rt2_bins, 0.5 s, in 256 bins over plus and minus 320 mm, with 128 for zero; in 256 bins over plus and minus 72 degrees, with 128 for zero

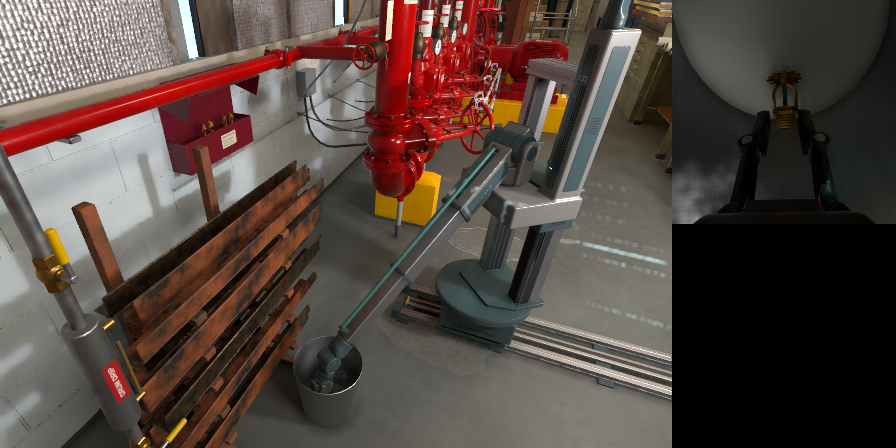R 863 266 53, 24 8 -97, -31 95 0, 31. Base. Camera 1011 1163 1464, -21 -82 -54, -97 25 0

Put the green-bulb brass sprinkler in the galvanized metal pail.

0 128 128 128 128 128 128 107 128 128 128
